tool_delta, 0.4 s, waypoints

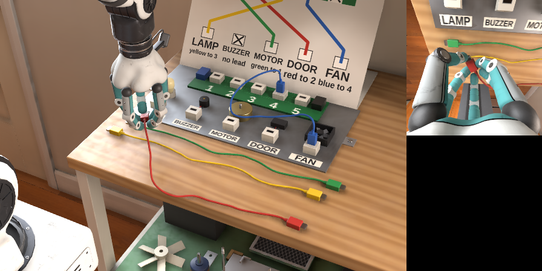R -142 701 946, -1 100 1, 18 2 -98, 30, tips 0 -33 147, 16 -4 150, 11 15 147, -11 15 147, -13 -5 150. Base. Camera 1583, -3 62 78, 100 4 0

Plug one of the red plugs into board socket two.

R566487503502501552499t500500500i496500498m500500500r500500500l503500498 B500500500
